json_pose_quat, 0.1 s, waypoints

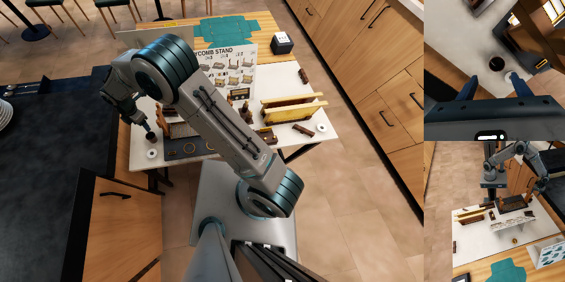R 303 538 949, -1 0 -100, -39 -92 1, 69. Base. Head 8 66. Camera -18 159 1598, 40 6 -91, 14 -99 0
{"arm": {"position": [0.303, 0.538, 0.949], "rotation": [0.002, 0.980, -0.198, -0.003], "gripper": 0.069}, "base": [0.000, 0.000, 0.000], "head": [0.139, 1.151]}

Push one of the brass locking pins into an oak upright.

{"arm": {"position": [0.302, 0.534, 0.914], "rotation": [0.001, 0.981, -0.195, -0.001]}, "head": [0.137, 1.148]}
